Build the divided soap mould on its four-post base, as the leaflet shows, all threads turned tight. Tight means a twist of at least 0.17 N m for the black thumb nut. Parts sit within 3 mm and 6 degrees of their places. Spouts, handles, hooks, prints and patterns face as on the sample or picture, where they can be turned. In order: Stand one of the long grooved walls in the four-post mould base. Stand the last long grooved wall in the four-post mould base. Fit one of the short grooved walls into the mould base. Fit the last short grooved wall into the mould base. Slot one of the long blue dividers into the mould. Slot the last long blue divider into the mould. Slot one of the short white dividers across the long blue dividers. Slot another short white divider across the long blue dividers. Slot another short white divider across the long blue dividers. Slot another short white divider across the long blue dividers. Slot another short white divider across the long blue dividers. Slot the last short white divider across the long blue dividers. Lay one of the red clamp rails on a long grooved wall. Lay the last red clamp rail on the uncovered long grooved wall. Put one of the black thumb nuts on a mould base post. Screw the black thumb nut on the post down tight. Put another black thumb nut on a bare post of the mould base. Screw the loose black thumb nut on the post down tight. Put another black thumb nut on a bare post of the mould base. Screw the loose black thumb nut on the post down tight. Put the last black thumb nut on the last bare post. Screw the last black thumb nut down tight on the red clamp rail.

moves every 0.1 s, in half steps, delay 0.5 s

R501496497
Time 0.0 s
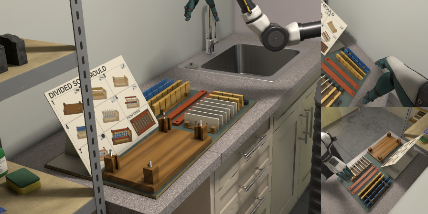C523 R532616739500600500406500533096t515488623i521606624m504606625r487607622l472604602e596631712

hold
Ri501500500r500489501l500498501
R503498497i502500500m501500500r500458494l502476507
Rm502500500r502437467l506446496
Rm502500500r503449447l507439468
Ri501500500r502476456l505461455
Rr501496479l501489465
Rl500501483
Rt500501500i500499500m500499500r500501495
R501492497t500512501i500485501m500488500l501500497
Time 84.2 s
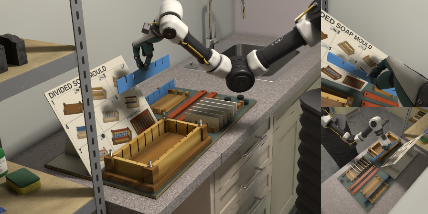C523 R477639662496600503421495561000t515540624i523553626m507554625r490543556l478542550e557645654

R511558403500494500500
R511556412500494500500
R507552424498494501500
R507544447498494501500
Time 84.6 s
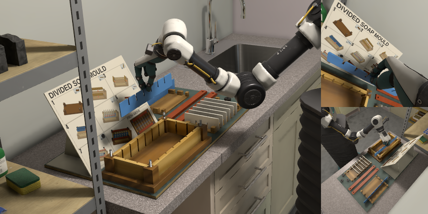C523 R479651642497600503419496559000t515540624i523553626m507554625r490543556l478542550e561653636

R506532473
R503518492
hold
hold
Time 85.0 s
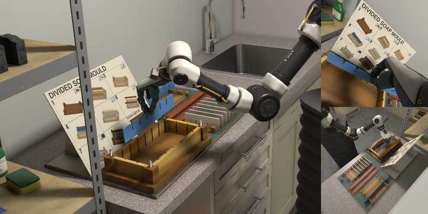C523 R480661625497600503417496556000t515540624i523553626m507554625r490543556l478542550e569658620

R504496498
hold
hold
R503494497503504503500
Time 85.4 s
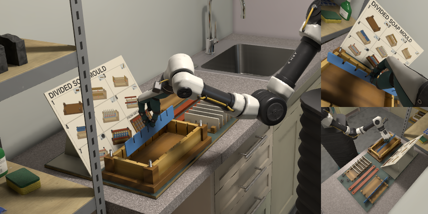C523 R481669618497600503416496553000t515540624i523553626m507554625r490543556l478542550e573660616

R506494495505506506500
R508494494506508508500
R509494496506508508500
R505498498
R503504497504502500500
R502508499t504517494i498490496
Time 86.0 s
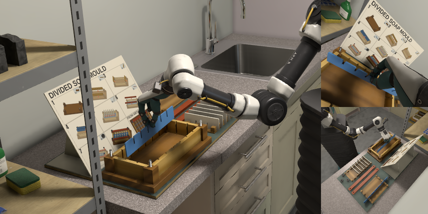C523 R481669618496600503416496554000t515540624i523553626m507554625r490543556l478542550e573660616

R502508499
R503510501
R504510500498500501500
R504506498
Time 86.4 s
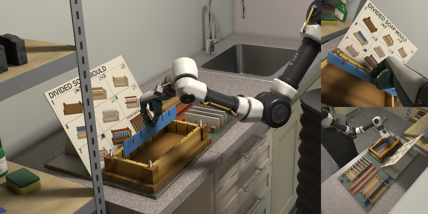C523 R482669617491599507419489558000t515540624i523553626m507554625r490543556l478542550e576661614

R504502498
R502498499498500501500
R502498499498498501500
R503500501
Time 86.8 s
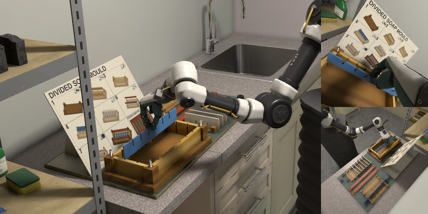C523 R482672617492599508419489558000t515540625i524553626m507554625r490543556l478542550e576661614

R504504500499500503500
hold
hold
hold
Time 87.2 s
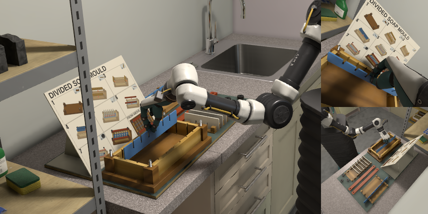C523 R482673617492599507419489558000t515540625i524553626m507554625r490543556l478542550e577662614

hold
R504508498
R504522498
R504534500499500498500
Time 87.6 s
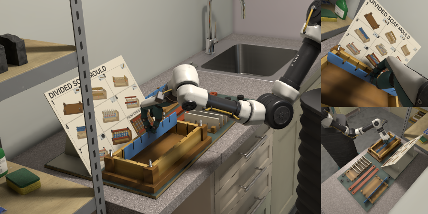C523 R482674618491599506419489558000t515540625i524553626m507554625r490543556l478542550e578663615

R502534499
R502528499
R504520498t503513495i499493497m499494497
R502508499t501505499i500498499m500498499
